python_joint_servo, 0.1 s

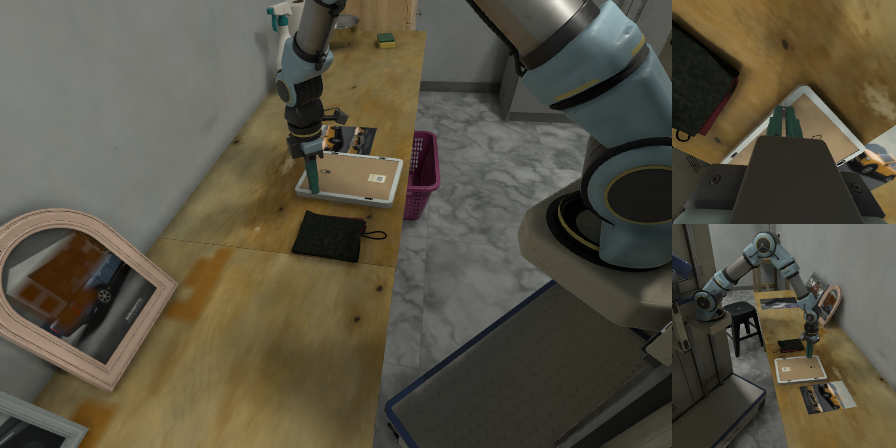R joints 63 45 -11 104 14 32 -72, 338 -631 680, 0 0 -100, -17 -98 0, 5. Torso joints 525. Camera 620 -26 1205, -34 -63 -70, -84 54 -7
arm.servo_j([1.092, 0.781, -0.185, 1.813, 0.241, 0.566, -1.254])
arm.gripper.move(0.005)
torso.move(0.525)

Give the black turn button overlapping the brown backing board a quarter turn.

arm.servo_j([1.063, 0.791, -0.221, 1.818, 0.292, 0.562, -1.130])
arm.gripper.move(0.006)
